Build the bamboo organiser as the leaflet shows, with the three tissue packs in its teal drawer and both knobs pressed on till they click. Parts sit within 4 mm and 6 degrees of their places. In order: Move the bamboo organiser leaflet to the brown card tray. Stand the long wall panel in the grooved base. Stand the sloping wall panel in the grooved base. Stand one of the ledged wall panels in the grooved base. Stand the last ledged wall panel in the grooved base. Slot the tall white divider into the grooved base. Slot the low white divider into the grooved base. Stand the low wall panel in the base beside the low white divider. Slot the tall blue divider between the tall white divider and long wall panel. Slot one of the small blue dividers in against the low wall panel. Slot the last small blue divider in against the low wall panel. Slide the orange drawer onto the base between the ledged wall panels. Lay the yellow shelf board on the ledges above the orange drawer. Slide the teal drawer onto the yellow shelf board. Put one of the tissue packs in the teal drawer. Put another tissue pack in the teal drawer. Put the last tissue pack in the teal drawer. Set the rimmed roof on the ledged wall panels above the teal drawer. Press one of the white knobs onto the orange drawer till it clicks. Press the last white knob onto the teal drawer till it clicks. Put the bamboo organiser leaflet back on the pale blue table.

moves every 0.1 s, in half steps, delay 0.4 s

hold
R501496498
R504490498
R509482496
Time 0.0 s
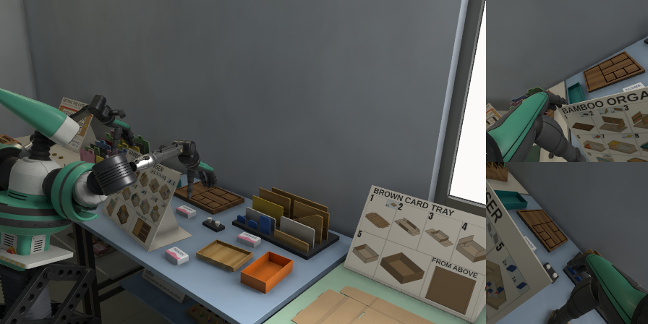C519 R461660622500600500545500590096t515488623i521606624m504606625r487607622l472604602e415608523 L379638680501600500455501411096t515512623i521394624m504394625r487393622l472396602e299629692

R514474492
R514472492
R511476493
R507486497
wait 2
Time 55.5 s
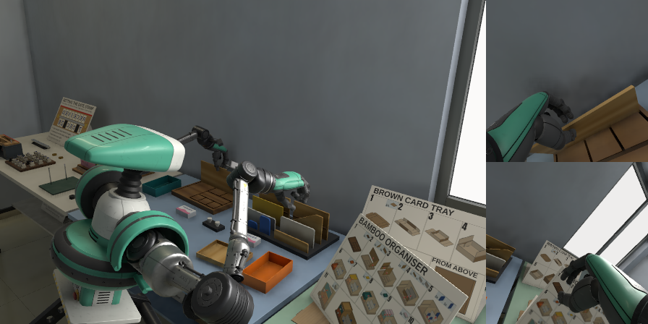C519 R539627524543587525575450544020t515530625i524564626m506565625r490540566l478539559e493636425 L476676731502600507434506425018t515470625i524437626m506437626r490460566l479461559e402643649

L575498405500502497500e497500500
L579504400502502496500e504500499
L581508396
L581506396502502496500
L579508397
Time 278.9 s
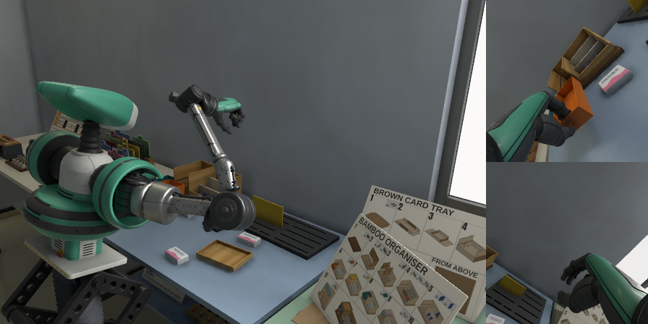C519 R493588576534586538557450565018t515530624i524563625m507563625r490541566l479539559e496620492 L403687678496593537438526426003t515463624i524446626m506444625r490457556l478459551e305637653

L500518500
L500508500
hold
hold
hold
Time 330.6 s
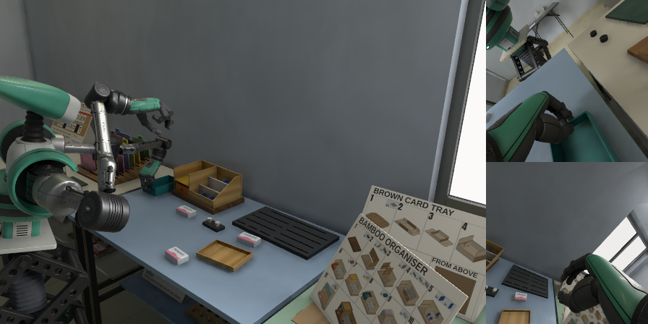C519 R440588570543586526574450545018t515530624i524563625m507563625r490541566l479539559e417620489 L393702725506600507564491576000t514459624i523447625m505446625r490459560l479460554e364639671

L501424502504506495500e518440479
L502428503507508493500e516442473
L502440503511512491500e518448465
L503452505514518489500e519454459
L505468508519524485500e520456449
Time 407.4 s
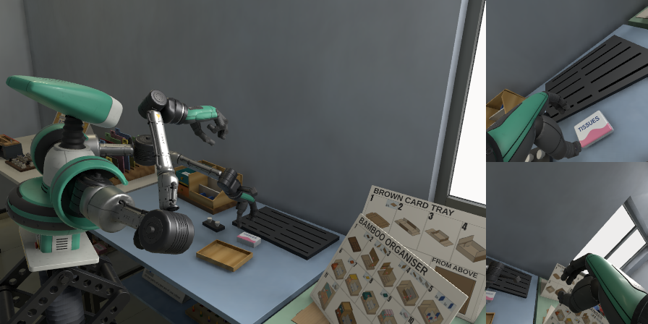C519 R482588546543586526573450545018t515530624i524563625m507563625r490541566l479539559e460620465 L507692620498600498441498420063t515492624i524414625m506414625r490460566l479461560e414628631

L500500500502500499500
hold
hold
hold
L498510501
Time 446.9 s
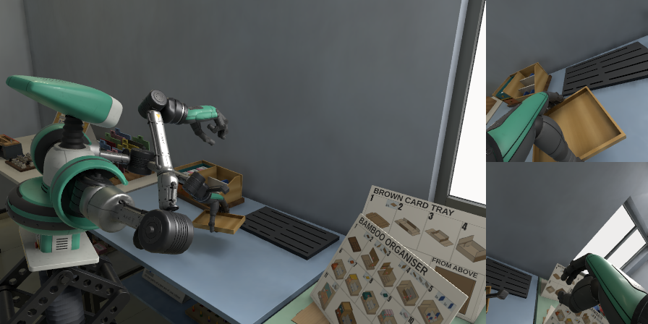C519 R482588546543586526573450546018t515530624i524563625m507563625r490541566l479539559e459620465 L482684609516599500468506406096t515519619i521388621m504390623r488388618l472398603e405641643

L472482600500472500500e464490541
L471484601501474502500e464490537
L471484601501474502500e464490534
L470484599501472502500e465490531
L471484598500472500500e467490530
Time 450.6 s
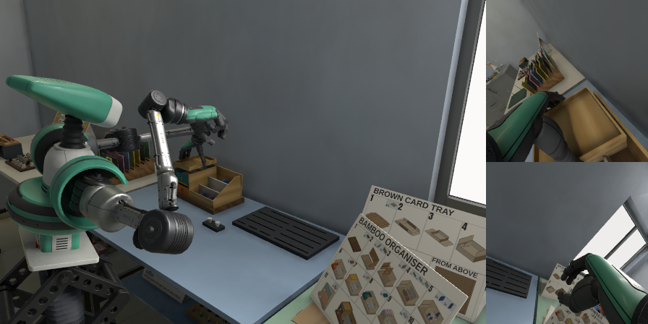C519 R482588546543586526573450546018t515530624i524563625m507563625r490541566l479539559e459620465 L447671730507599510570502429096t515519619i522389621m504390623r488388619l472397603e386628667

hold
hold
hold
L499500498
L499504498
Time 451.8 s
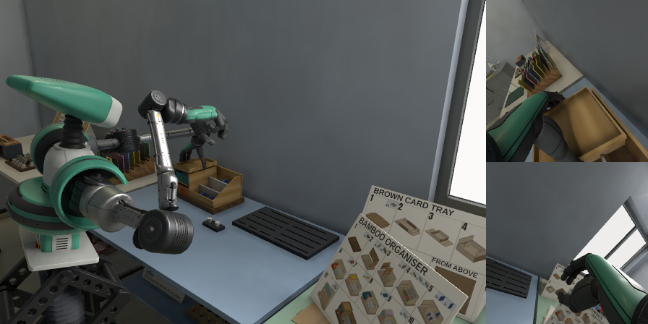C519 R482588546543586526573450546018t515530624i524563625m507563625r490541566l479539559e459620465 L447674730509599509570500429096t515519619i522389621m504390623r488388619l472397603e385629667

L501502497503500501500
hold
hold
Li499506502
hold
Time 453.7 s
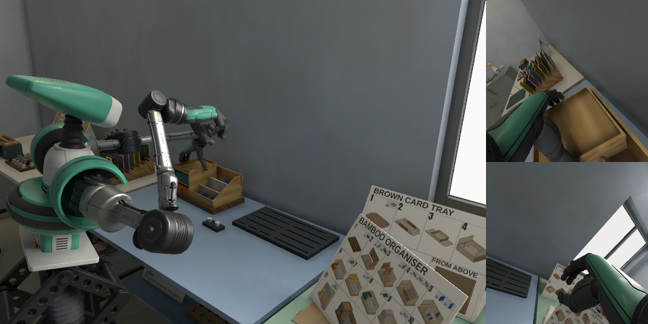C519 R482588546543586526573450546018t515530624i524563625m507563625r490541566l479539559e459620465 L447675731505599513570505428096t516526615i522381616m504381618r487381614l472390598e386630666

L498492501
L498484501
L500472500
L500466500
L500468500
L500478500
L500488500
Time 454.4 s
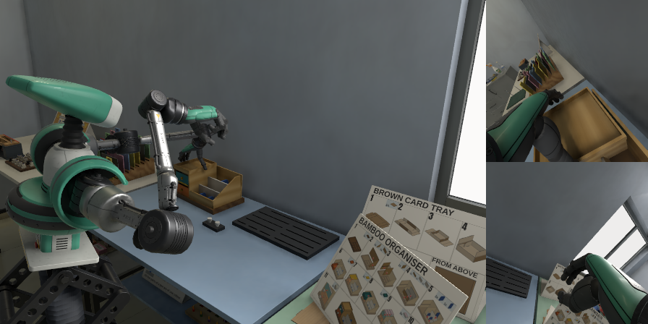C519 R482588546543586526573450546018t515530624i524563625m507563625r490541566l479539559e459620465 L447674731505599513570505429096t515526615i521381616m504380617r487379613l473387596e386629666

hold
hold
hold
hold
Lt500498502i501503503m500502501r500509503l499498499
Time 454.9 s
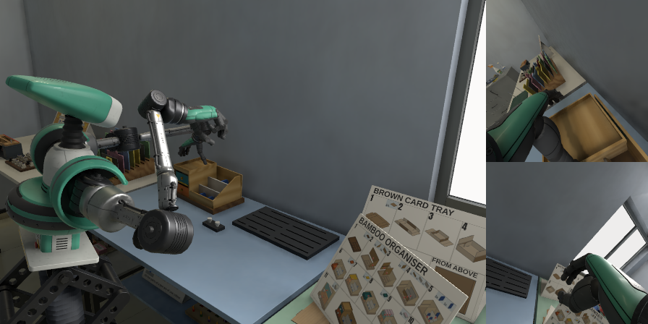C519 R482588546543586526573450546018t515530624i524563625m507563625r490541566l479539559e459620465 L447668731506599513570505429096t515526615i521381616m504380617r487379613l473387596e386627666

Lt503493505i502509507m501507504r500543504l500519509
Lt502489506i502511507m502511506r501573479l504556505
Lt501489505i501511505m502511506r502565454l507571478
Lt499493503m501507504r501533457l505549455
Lt499496502r501507475l502517465
Lt499499501r501501495l500501483
Lr500500498
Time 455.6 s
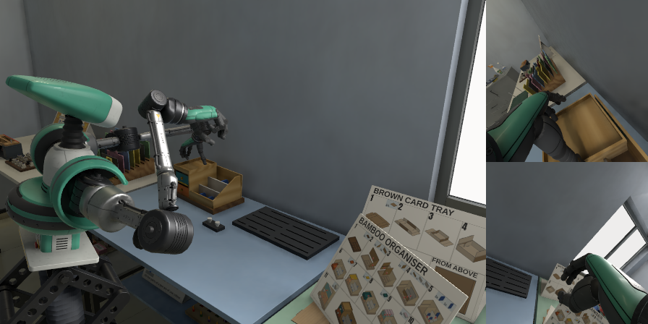C519 R482588546543586526573450546018t515530624i524563625m507563625r490541566l479539559e459620465 L447668731506599513570505429096t517518621i523390623m506388622r489443604l475429605e386627666

Lr500500498l500499497
L501494497t500495501i500510501m500507500r500500496l501500498e498492504
L500486493499504503500t500489501i500516501m500512500l501500499e494488506
L505482481500512504500t500485501i500515501m500513500
L511480460499522506500i501513501m500513501
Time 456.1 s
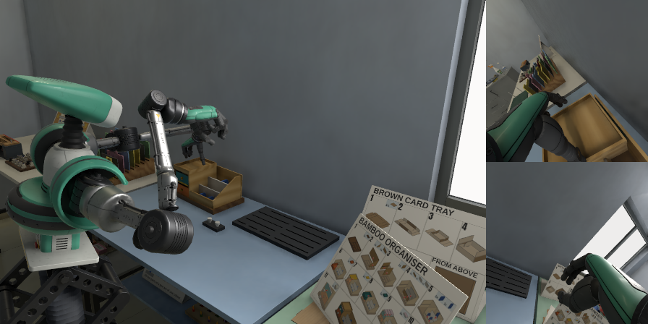C519 R482588546543586526573450546018t515530624i524563625m507563625r490541566l479539559e459620465 L447668731506599513570505429096t515513623i523394624m506393625r490460569l478461561e386627666

L518490435499534510500i501513500m500513500
L523498413501548513500i500511500m500512500
L530512397501558516500t499498498i500511500m500512500
L532518388499562517500t500492500i500505500m500512500
L533522386497562518500t500488500i500505500m500505500e487508506
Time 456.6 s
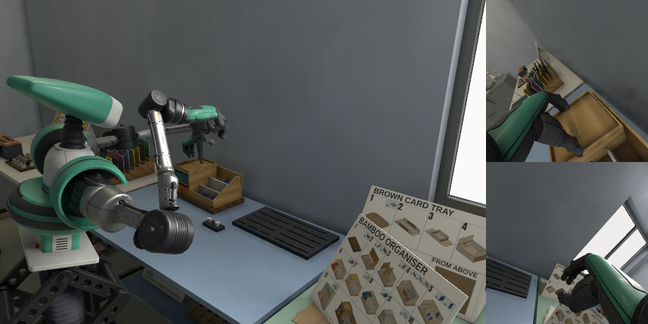C519 R482588546543586526573450546018t515530624i524563625m507563625r490541566l479539559e459620465 L449664725504599512561507421068t515496627i524415626m506411625r490460566l479461559e383626669

L533524383500564519500t500488500i500503500m500505500e494504501
L533522383500564519500t500489500e502504499
L533522383499564517500t500499500i500503500e508506495
L533524383497564518500t500495499i499504499m500504499r500499498l500500498e514506492
L533522383499564517500t500496500i500499500m500501500r500499500l500500501e519504488
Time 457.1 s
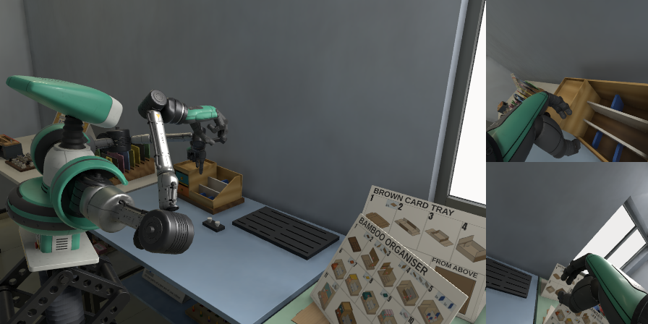C519 R482588546543586526573450546018t515530624i524563625m507563625r490541566l479539559e459620465 L456668699496599514514514402044t515486625i524428626m506427625r490460566l479461559e376630672

L533526386499562517500t500496500i500500499m500501500l500500501e523506488
L531532394499560517500i500498500m500498500r500500501e524510485
L527544410500550514500e523514484
L519558432499538510500m500499500e517520485
L509572454499524506500e511526488
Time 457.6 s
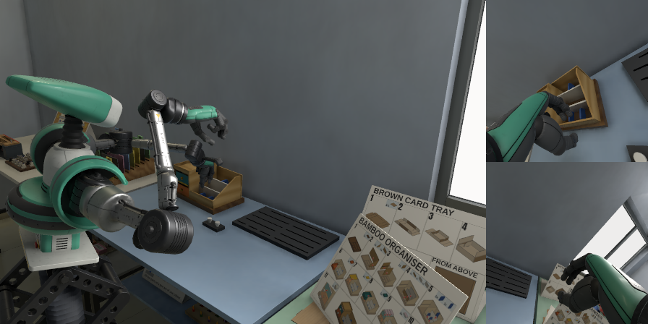C519 R482588546543586526573450546018t515530624i524563625m507563625r490541566l479539559e459620465 L465673669489598519458513410032t515477624i524431625m506431625r490460565l479461559e379631670

L505572478499514503500
L502558492
L499540498
L500520500
hold
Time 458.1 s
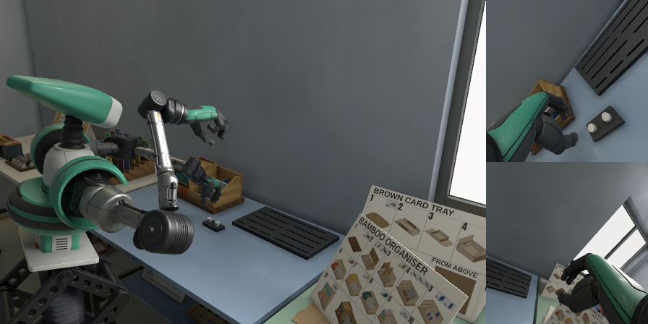C519 R482588546543586526573450545018t515530624i524563625m507563625r490541566l479539559e459620465 L470687651487596523429507430032t515477624i523430625m506430625r490460566l479461560e384635667

L500500500
hold
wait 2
L500508500
L500520500
L498534501
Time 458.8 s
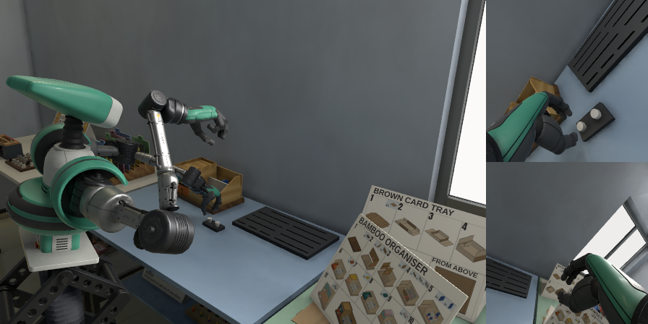C519 R482588546543586526573450546018t515530624i524563625m507563625r490541566l479539559e460620465 L470695651487596523428507431032t515477624i523430625m506430625r490460566l479461560e384639665

L498540501
L498534501
L500522500
L500510500499500498500
hold
hold
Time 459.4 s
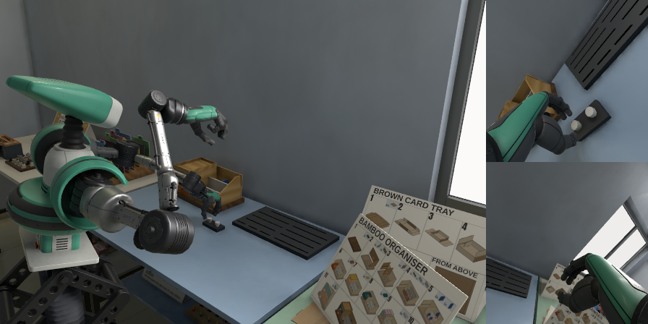C519 R482588546543586526573450546018t515530624i524563625m507563625r490541566l479539559e460620465 L470700651487596523428507431032t515477624i523430625m506430625r490460566l479461560e384641665

hold
Lt500495500i500504500m500505500
hold
Lt500495500i500504500m500505500
Lt500496500i500504500m500505500
Lt500496500i500504500m500505500
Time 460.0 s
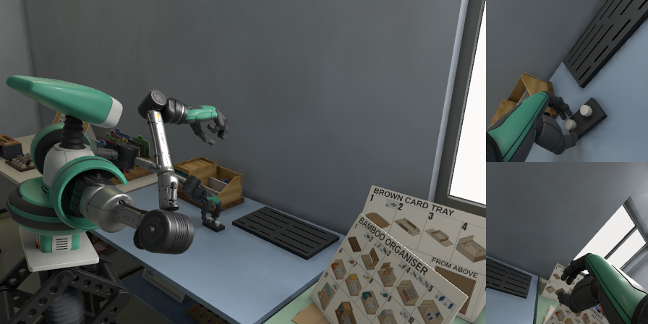C519 R482588546543586526573450546018t515530624i524563625m507563625r490541566l479539559e460620465 L470704651487597523428507431032t515477624i523430625m506430625r490460566l479461560e384643664

Lt500496500i500504500m500505500
Lt500496500i500504500m500505500
Lt500501500i501500500m500505500
Lt500501500i500499500m500505500
Lt500492498i499503499m500502499l500500499
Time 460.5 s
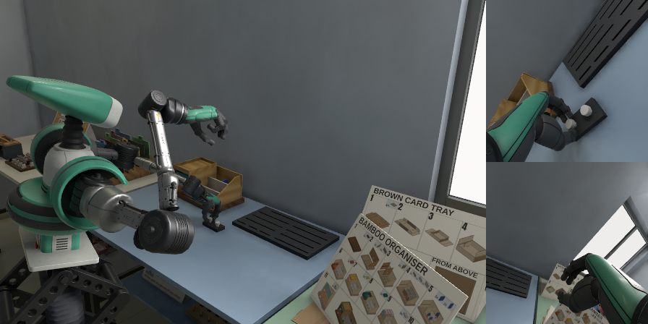C519 R482588546543586526573450546018t515530624i524563625m507563625r490541566l479539559e460620465 L470704651487597523428507431018t515470624i523437625m506438625r490460566l479461560e384643664

Lt501485496i499506499m500502498r500500497l501500497
Lt500489497i500504499m500501498
Lt501490497i499505499m500504498r500500497l501499497
Lt501489497i499507498m499506498r500500497l501499497
hold
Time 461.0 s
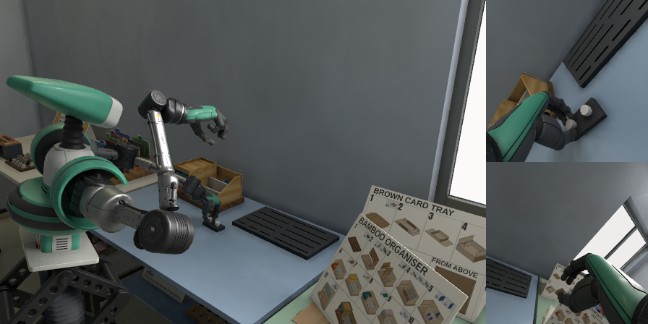C519 R482588546543586526573450546018t515530624i524563625m507563625r490541566l479539559e460620465 L470703651487597523428507431014t515470625i524438625m506443626r490460566l478461560e384643664

Lt501488496m499506497r500500497l500500498
Ll500500498
Lt501487496r500499497l500500498
Li498508497l500499498
Lr500499498
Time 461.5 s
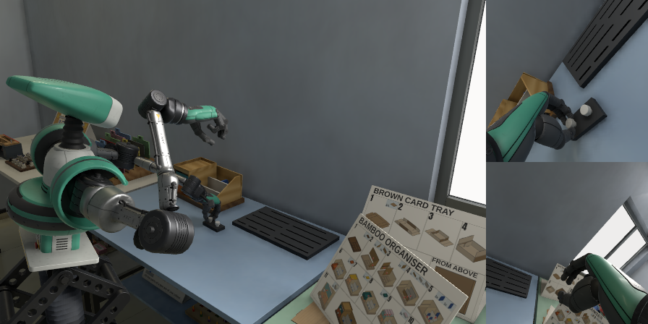C519 R482588546543586526573450546018t515530624i524563625m507563625r490541566l479539559e460620465 L470703651487597523428507431012t515467624i524439626m506442625r490460561l479460555e384643664

Lt502487496r500499498l500499499
Ll500499499
Lt502486495r499499499
Li499509497r499499499
Lt501485495
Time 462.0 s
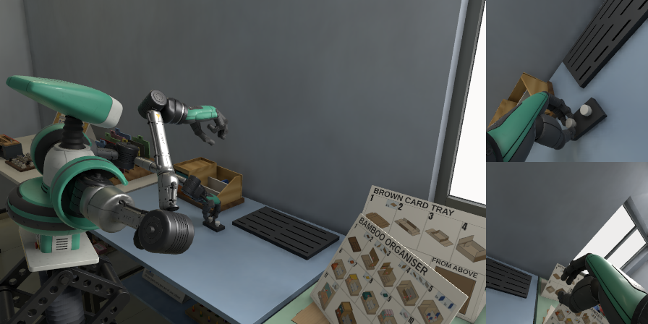C519 R482588546543586526573450546018t515530624i524563625m507563625r490541566l479539559e460620465 L470703651487597523428507431011t515467624i524439625m506443624r490459558l479459552e384643664

L500498500
L500494500
L500488500t502485495i498510497m500505498r500499500
L498482501
L494478506501496494500
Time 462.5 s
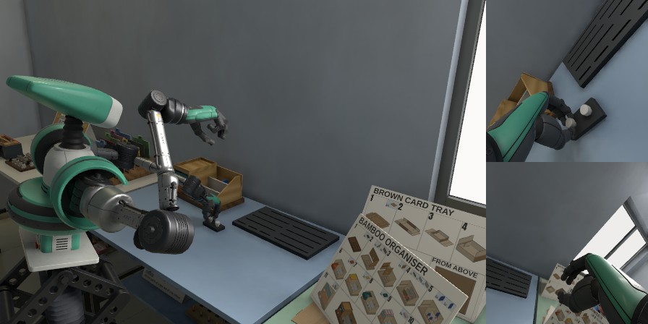C519 R482588546543586526573450546018t515530624i524563625m507563625r490541566l479539559e460620465 L470704651487597523428507431011t515466624i524438625m505443624r490458556l478458551e384643664

L489478512500492488500e483488515
L481480519500488481500
L472484527500482477500
L463490535500476469500
L457496541500472462500
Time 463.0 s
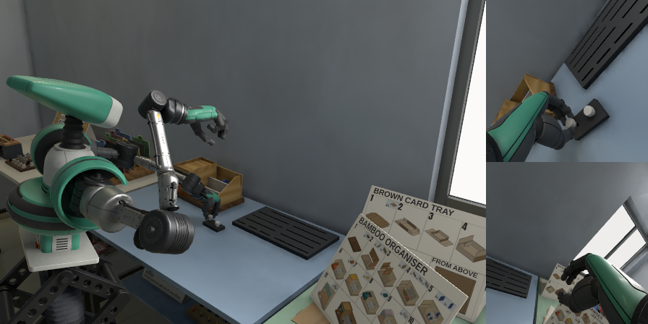C519 R482588546543586526573450546018t515530624i524563625m507563625r490541566l479539559e460620465 L470700652488597523428508431010t515466624i524439625m506443625r490457556l478458551e383642665

L453500546500470458500
L451502547499470456500
L451502547499468456500e436508514
L453504546501468457500e443506510
L453504546501468457500e448508507
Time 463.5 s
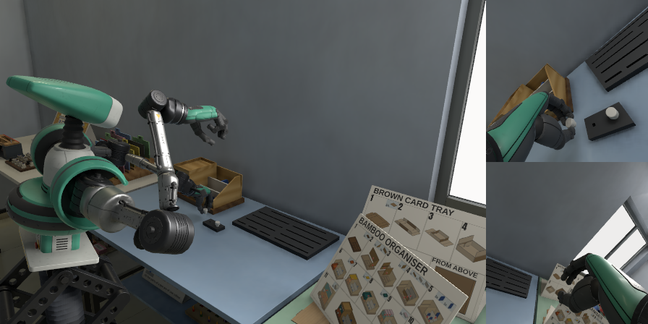C519 R482588546543586526573450546018t515530624i524563625m507563625r490541566l479539559e460620465 L463697659507597523445523420010t515466624i524439625m506443625r490457556l478458551e372642671

L452504544500468458500t503485495i497511496e451512505
L455504545499468456500e454510502
L455502545500470455500
L455504545501468457500
L454504543500468458500
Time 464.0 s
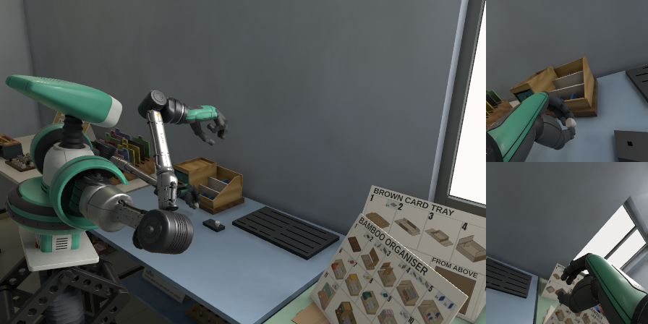C519 R482588546543586526573450545018t515530624i524563625m507563625r490541566l479539559e459620465 L452697671537588529480538409010t515466624i524439625m506443625r490457556l478458551e356644674

L455504545499468456500
L456504546500468455500
L460506541500470458500
L464504537500474462500e479522489
L470502531501476467500e468544475
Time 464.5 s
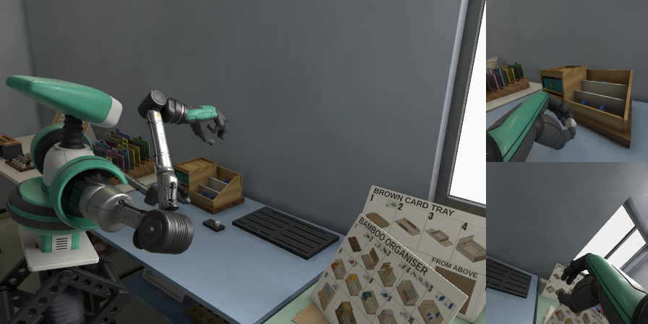C519 R482588546543586526573450546018t515530624i524563625m507563625r490541566l479539559e459620465 L441698682558570541519537409010t516466624i523438625m506444624r490457556l478458551e346647674

L472502531501476467500e455572455
L472504531499476465500t501485495e447590434
L470504535499476465500e452596419
L474504537501476467500e465592409
L479506539501480471500e484580409
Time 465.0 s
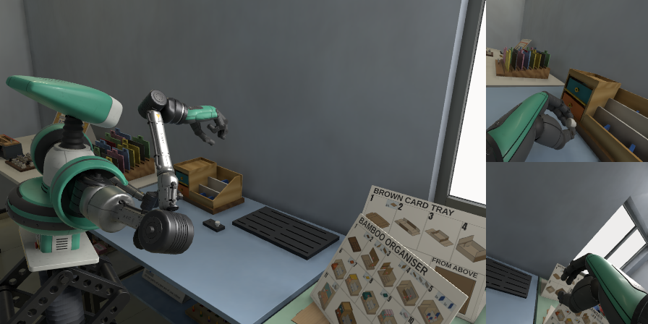C519 R482588546543586526573450546018t515530624i524563625m507563625r490541566l479539559e459620465 L432698693567548556551524418010t516466624i523438625m506444624r490457556l478458551e339653671

L488508531501484478500e498562421
L495508522500488486500e508544441
L502508515e512526467
L505506508501498497500e509512485
L505502504
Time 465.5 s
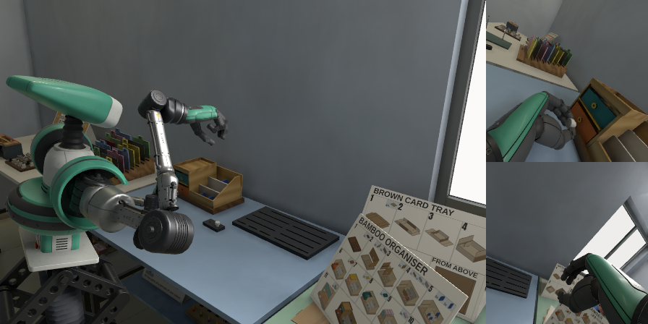C519 R482588546543586526573450546018t515530624i524563625m507563625r490541566l479539559e459620465 L425699703566530569571506430010t515466624i523438625m505444624r490457556l478458551e329674652

hold
hold
hold
Lt500485496i499512496m501504499
hold
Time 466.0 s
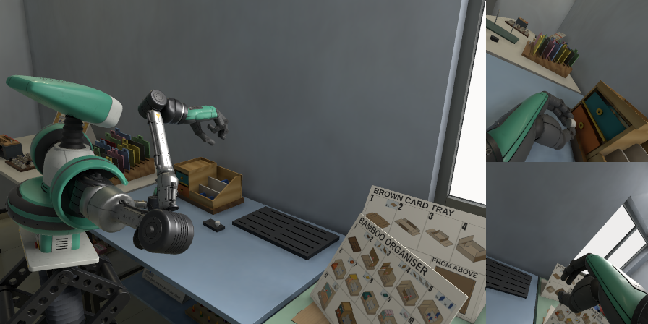C519 R482588546543586526573450546018t515530624i524563625m507563625r490541566l479539559e459620465 L424700707564526573575501434010t515466624i523438625m505444624r490457556l478458551e331680644

hold
hold
L502500503t503485495
L504500507t503487496i497509497m499503498e505508490
L506500510t503490497i498508498m500502499e508512483
L509502511i498508497e509512485
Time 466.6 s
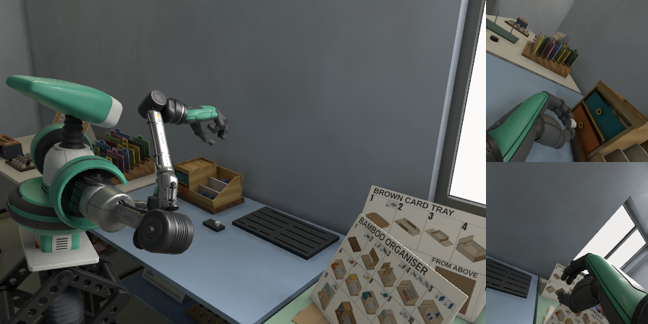C519 R482588546543586526573450546018t515530624i524563625m507563625r490541566l479539559e459620465 L424700707564525573575501434010t514466624i524439625m507443625r490457556l478458551e331680644

L510502513502502499500e511508488
L510502513e511508488
L506500510e510508486
L506500506t502488496e509508488
Le505506492
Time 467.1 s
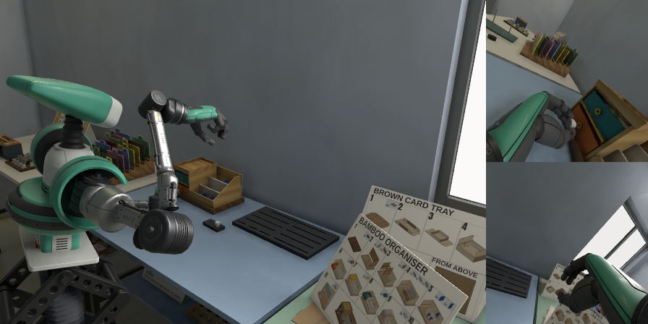C519 R482588546543586526573450546018t515530624i524563625m507563625r490541566l479539559e459620465 L426701709564526573575501434011t515467625i524439626m506443625r490457556l478458551e333682641

Li498509497m500503498
hold
Lt502487496
hold
hold
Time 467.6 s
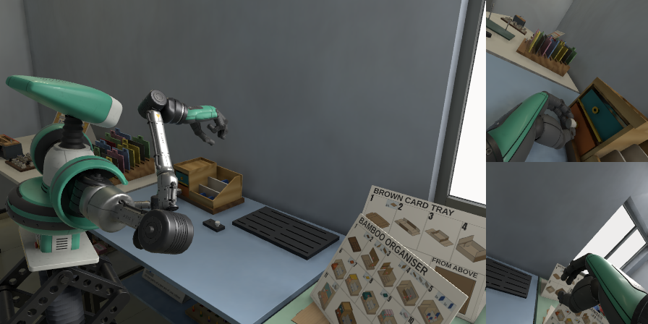C519 R482588546543586526573450545018t515530624i524563625m507563625r490541566l479539559e459620465 L427701711565525572574502433011t515467624i524439625m507443625r490457556l478458551e335684639

hold
Le503504489
L498498501498498501500
Le505510481
L498500501
L501502502
L505498504
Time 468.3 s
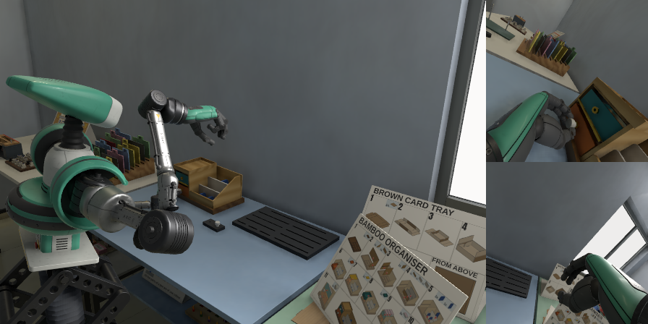C519 R482588546543586526573450546018t515530624i524563625m507563625r490541566l479539559e459620465 L428701711565525572574502433011t515467624i523439625m507443625r490457556l478458551e335684638

L506498506
L506500506
L506500506
L506500506
L506498506
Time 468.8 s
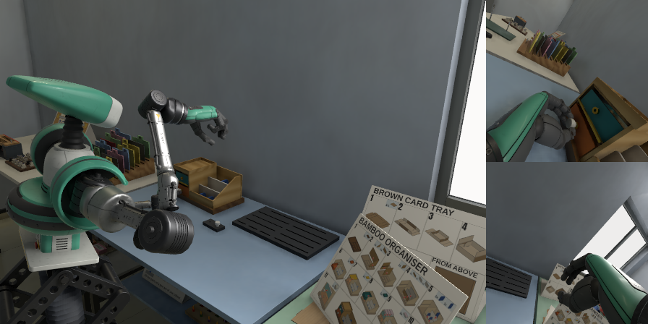C519 R482588546543586526573450546018t515530624i524563625m507563625r490541566l479539559e459620465 L428701711564526573575501434011t515467624i523439625m507443625r490457556l478458551e336686636

Lt503485495i498511496m499504499
L500500500t503484495
L498502501
hold
hold
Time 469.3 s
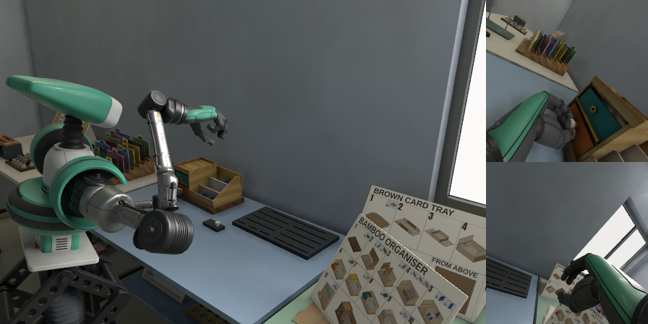C519 R482588546543586526573450545018t515530624i524563625m507563625r490541566l479539559e459620465 L429701712564526573575501434011t515467624i523439625m507443624r490457556l478458551e338686636

hold
hold
L500500500
hold
L497500499
hold
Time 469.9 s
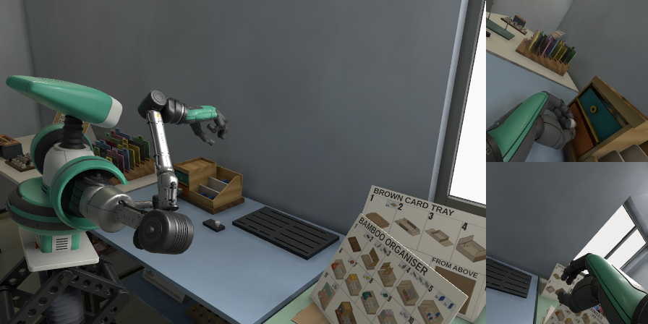C519 R482588546543586526573450546018t515530624i524563625m507563625r490541566l479539559e459620465 L429701712564526573575501434011t515467624i523439625m506443625r490457556l478458551e337686636

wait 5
Lt502492498i499506498m500502499
Lt499500500i500501500m500501500
Lt500501500i500499500m500499500
Lt500501500i500498500m500498500
Lt500502500i500498500m500497500
Lt500502500i500497500m500497500
Lt500507500i500493500m500490500r500502503l500501503
Lt501506500i500495500r500501503
Lr500502507l501502506
Lr500501505l500501503
Lm501499500r500500503l500500503
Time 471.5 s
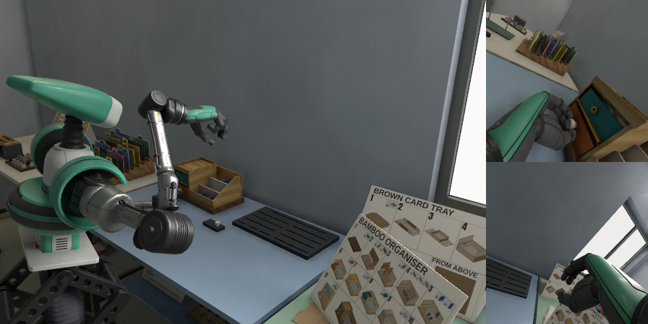C519 R482588546543586526573450546018t515530624i524563625m507563625r490541566l479539559e459620465 L428701712564526573575501434017t514470625i523436625m506440625r490457556l478458551e337686636

Lr500500502l500500502
Lr500500502
hold
Lr500500501l501500501
Lr500501501
hold
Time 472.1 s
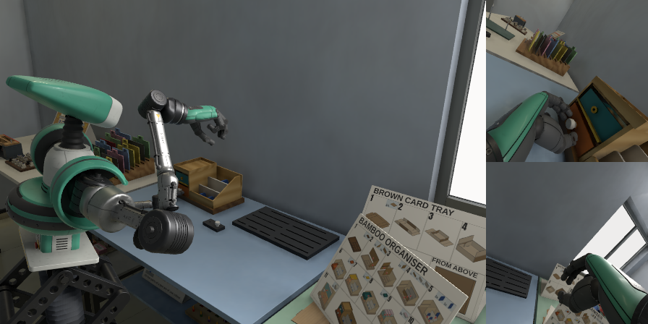C519 R482588546543586526573450546018t515530624i524563625m507563625r490541566l479539559e459620465 L428701712564526573575501434030t515476625i523431625m507431625r490459564l478460558e337686636

L499498498
L494498494
L489498490
L485490483498502501500
L485480476499504503500
L491474470497512511500
L501472467495520519500
L516474464492530529500
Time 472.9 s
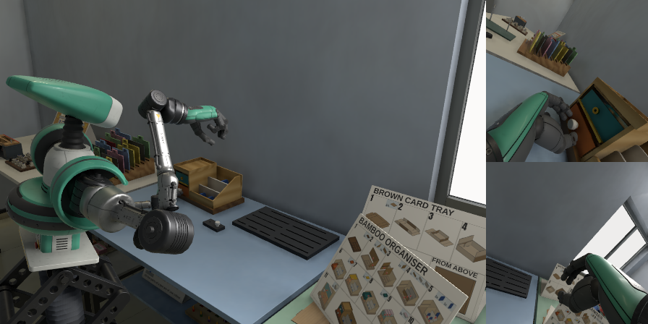C519 R482588546543586526573450546018t515530624i524563625m507563625r490541566l479539559e459620465 L427701711564526573575501434031t515476625i523431625m507430625r490460566l479460559e336686635

L529478463489538535500e473474536
L537484461488544541500e479470546
L540488459487546543500e486468549
L539492457487548543500e497468549
L540492459487548543500e506466551
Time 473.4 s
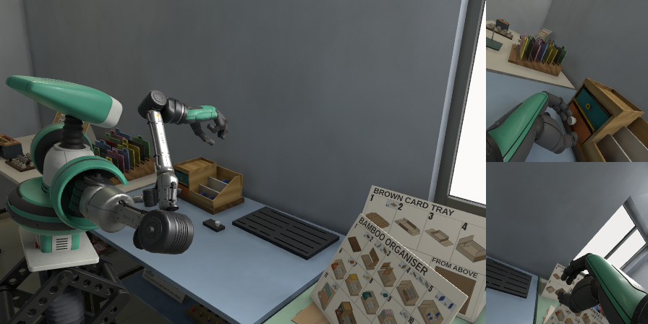C519 R482588546543586526573450546018t515530624i524563625m507563625r490541566l479539559e459620465 L427695702570540560562509422031t515476625i523431625m507430625r490460566l479460559e328684636

L542492458490550541500e513466551
L543492459494552539500
L542494458497554537500
L542494458501556532500
L544494456504558528500
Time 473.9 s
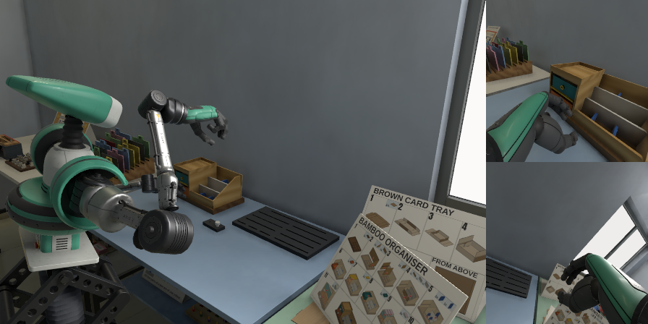C519 R482588546543586526573450546018t515530624i524563625m507563625r490541566l479539559e459620465 L438694691566570526522515404031t515476625i523431625m507430625r490460566l479460559e326676648

L543494459507560526500
L544494456509560525500
L544496456509560525500
L545496455508560524500
L545496455508560524500
